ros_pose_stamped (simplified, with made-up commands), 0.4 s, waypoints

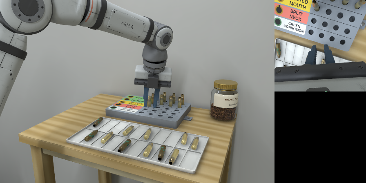R 600 183 78, 4 22 -98, 86 -50 -8, 19. Camera 208 -501 355, 43 86 -29, 89 -45 0
pose: {position: {x: 0.6000, y: 0.1835, z: 0.0775}, orientation: {x: -0.864, y: -0.491, z: -0.070, w: 0.086}}
gripper: {position: 0.0193}

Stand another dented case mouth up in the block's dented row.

pose: {position: {x: 0.5658, y: 0.1307, z: 0.0655}, orientation: {x: -0.886, y: -0.444, z: 0.127, w: -0.034}}
